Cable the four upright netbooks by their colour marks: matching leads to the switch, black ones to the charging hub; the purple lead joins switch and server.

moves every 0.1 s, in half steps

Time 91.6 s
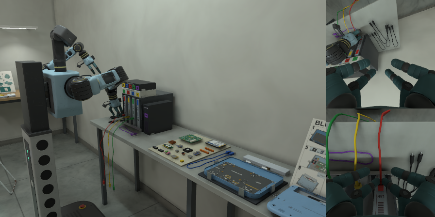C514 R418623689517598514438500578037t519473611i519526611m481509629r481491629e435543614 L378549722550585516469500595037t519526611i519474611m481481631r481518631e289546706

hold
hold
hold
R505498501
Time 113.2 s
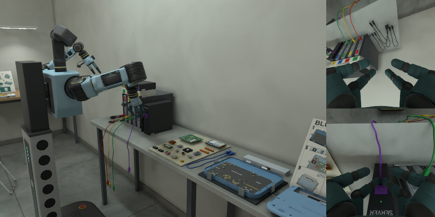C514 R460610636518598513438501579037t519473611i519526611m481509629r481491629e465533557 L378549722550585516469500595037t519526611i519474611m481481631r481518631e289547706

hold
hold
R505500501
R510502505
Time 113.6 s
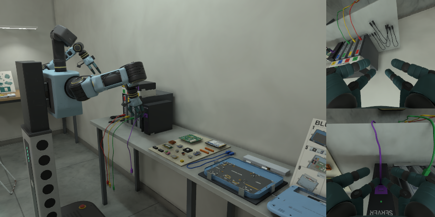C514 R460610636518598513438501579037t519473611i519526611m481509629r481491629e465533557 L378549722550585516469500595037t519526611i519474611m481481631r481518631e289547706

R515502510
R519502512e498498513
R521502515
R520502514
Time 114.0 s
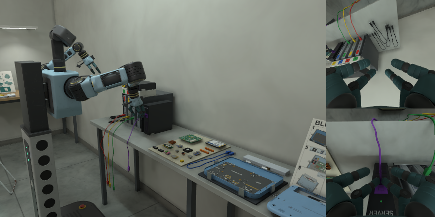C514 R461610637517598513438501579037t519473611i519526611m481509629r481491629e465533559 L378548721550585516469500595037t519526611i519474611m481481631r481518631e289547706

R523502514
R523504514
R523504514
R522504513
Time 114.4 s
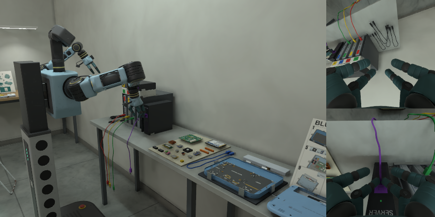C514 R461610637517598513438501579037t519473611i519526611m481509629r481491629e465533560 L377548721551585517469500595037t519526611i519474611m481481631r481518631e289547706

R513500506
R504496500
R502496499
hold
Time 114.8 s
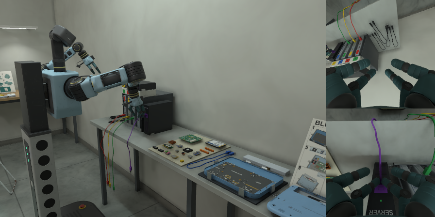C514 R461610637517598513438501579037t519473611i519526611m481509629r481491629e465533559 L378549722550585516469500595037t519526611i519474611m481481631r481518631e289547706

hold
hold
hold
hold
